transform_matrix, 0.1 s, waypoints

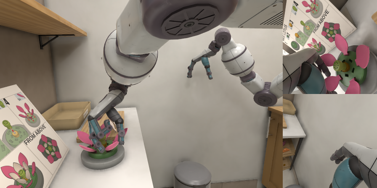R 684 -113 1022, 0 0 -100, 100 0 0, 119, tips 21 -14 152, 30 130 154, 6 130 155. L 570 597 876, -49 2 -87, -17 -98 7, 28, tips 21 -25 153, 22 -91 155, 9 -56 79. Base. Camera 110 858 1151, 74 -64 -21, -66 -75 -2
right matrix: 0.000 1.000 -0.002 0.684 1.000 0.000 -0.003 -0.113 -0.003 -0.002 -1.000 1.022; gripper: 0.119; thumb: 0.021 -0.014 0.152; index: 0.030 0.130 0.154; middle: 0.006 0.130 0.155
left matrix: 0.854 -0.168 -0.492 0.570 -0.181 -0.983 0.022 0.597 -0.488 0.070 -0.870 0.876; gripper: 0.028; thumb: 0.021 -0.025 0.153; index: 0.022 -0.091 0.155; middle: 0.009 -0.056 0.079
base: 0.000 0.000 0.000

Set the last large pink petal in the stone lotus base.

right matrix: 0.001 1.000 0.000 0.683 1.000 -0.001 0.000 -0.113 0.000 0.000 -1.000 1.022
left gripper: 0.032; thumb: 0.021 -0.022 0.153; index: 0.021 -0.094 0.155; middle: 0.009 -0.055 0.080
